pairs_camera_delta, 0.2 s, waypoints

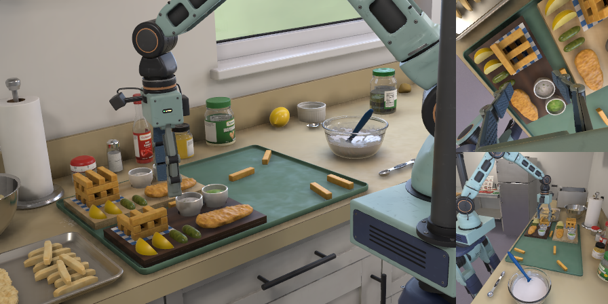R -119 55 1229, 5 95 32, -33 -29 90, 85. Base. Camera 541, -6 -95 -32

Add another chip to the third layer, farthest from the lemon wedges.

position x=+38 y=-23 z=+64 rotation rx=+0.6 ry=+16.1 rz=+5.2 grip=+4 | base forward=+0 left=+0 turn_left=+0.0
